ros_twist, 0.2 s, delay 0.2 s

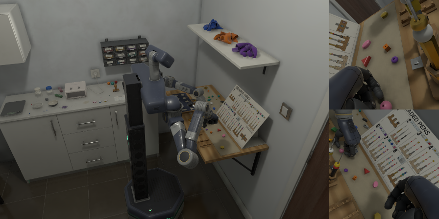R 321 -231 1067, 0 0 -100, 87 50 0, 12, tips 18 28 106, 17 66 108, 6 43 74, -10 40 66, -21 39 60. L 442 49 868, 0 0 -100, -34 94 0, 16, tips 17 -25 107, 17 -69 108, 6 -43 74, -10 -40 66, -22 -40 59. Base. Camera -297 -1358 2062, 23 79 -57, 96 -28 0

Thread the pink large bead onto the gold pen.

right_twist: {linear: {x: 0.000, y: 0.000, z: 0.000}, angular: {x: 0.00, y: 0.00, z: 0.00}}
right_gripper: {position: 0.012}
right_thumb: {thumb_x: 0.000, thumb_y: 0.000, thumb_z: 0.000}
right_index: {index_x: 0.000, index_y: 0.000, index_z: 0.000}
right_middle: {middle_x: 0.000, middle_y: 0.000, middle_z: 0.000}
right_ring: {ring_x: 0.000, ring_y: 0.000, ring_z: 0.000}
right_little: {little_x: 0.000, little_y: 0.000, little_z: 0.000}
left_twist: {linear: {x: -0.002, y: -0.001, z: -0.005}, angular: {x: 0.00, y: 0.00, z: 0.00}}
left_gripper: {position: 0.016}
left_thumb: {thumb_x: 0.000, thumb_y: 0.000, thumb_z: 0.000}
left_index: {index_x: 0.000, index_y: 0.000, index_z: 0.000}
left_middle: {middle_x: 0.000, middle_y: 0.000, middle_z: 0.000}
left_ring: {ring_x: 0.000, ring_y: 0.000, ring_z: 0.000}
left_little: {little_x: 0.000, little_y: 0.000, little_z: 0.000}
cmd_vel: {linear: {x: 0.000, y: 0.000}, angular: {z: 0.00}}
